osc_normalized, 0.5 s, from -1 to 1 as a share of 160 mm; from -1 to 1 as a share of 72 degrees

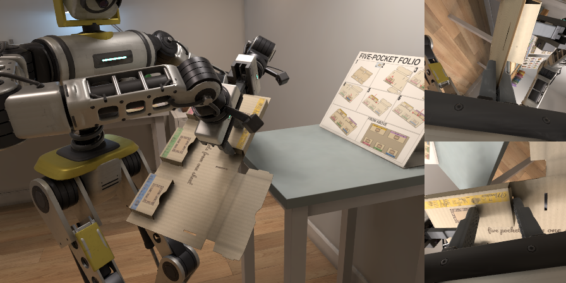R 443 14 964, -17 71 -68, 2 -69 -73, 51. L 378 111 1005, 6 -84 -53, 16 -52 84, 1. Camera 817 -555 1191, -57 75 -33, 81 59 -6

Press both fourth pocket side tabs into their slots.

[-0.003, 0.013, -0.025, 0.000, 0.000, 0.000, 0.08, 0.000, 0.000, 0.000, 0.000, 0.000, 0.000, 1.00]
